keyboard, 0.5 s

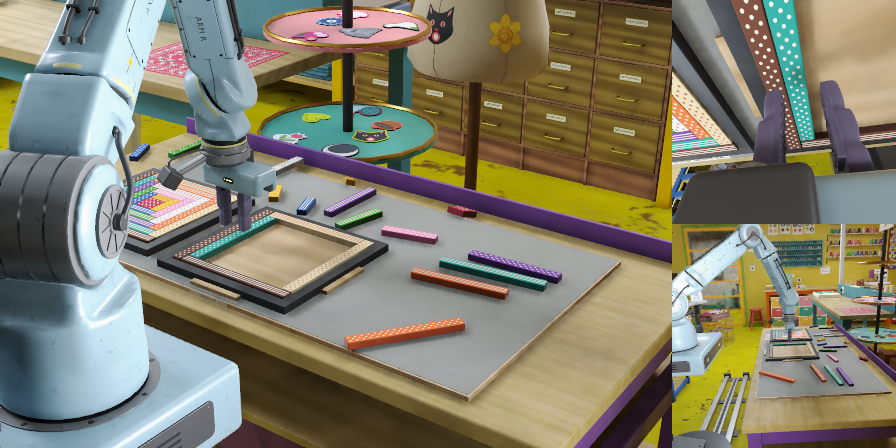R -158 583 1323, 0 100 0, 79 0 -61, 25. Base. Camera 1352, 0 41 91, 100 1 0

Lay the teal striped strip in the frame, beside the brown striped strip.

> d77 r10 s22 e17
